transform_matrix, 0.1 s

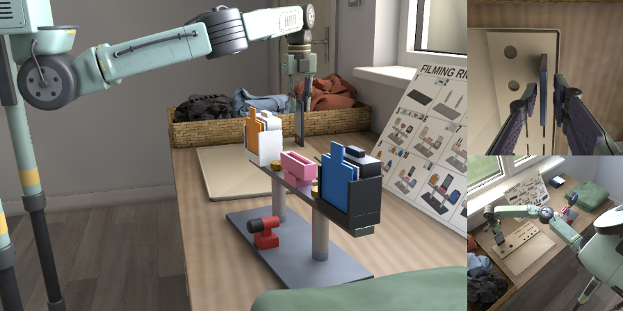R 840 239 136, 0 0 -100, 100 -3 0, 23. Base. Camera 417 -961 376, 17 94 -29, 98 -19 -5
matrix: 0.034 0.999 0.000 0.840 0.999 -0.034 0.003 0.239 0.003 0.000 -1.000 0.136; gripper: 0.023
base: 0.000 0.000 0.000

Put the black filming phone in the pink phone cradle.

gripper: 0.000
